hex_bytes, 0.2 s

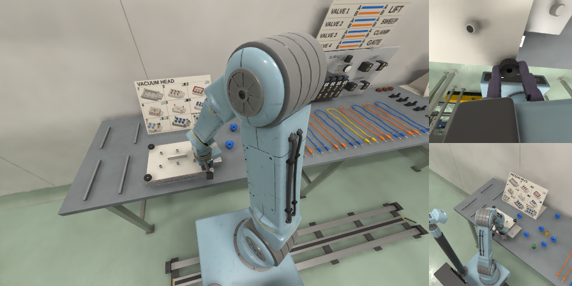R -46 544 338, 0 100 0, 86 0 50, 28. Base. Camera 625, 0 75 66, 100 0 0

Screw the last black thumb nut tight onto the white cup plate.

8448038017FC7FED28BEF800800800
